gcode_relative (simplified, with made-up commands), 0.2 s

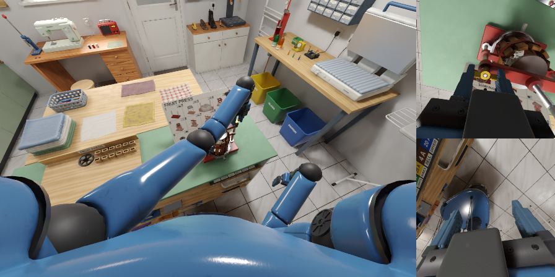R 299 -400 918, 0 0 -100, -34 -94 0, 94. L 610 -152 1090, -1 -1 -100, -49 87 0, 41. Base. Camera 100 1 1672, 56 1 -83, 1 -100 0

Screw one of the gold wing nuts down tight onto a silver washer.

T2 G91 G1 X0.0 Y-0.1 Z0.0 A0.0 B0.0 C-24.1 S31.0
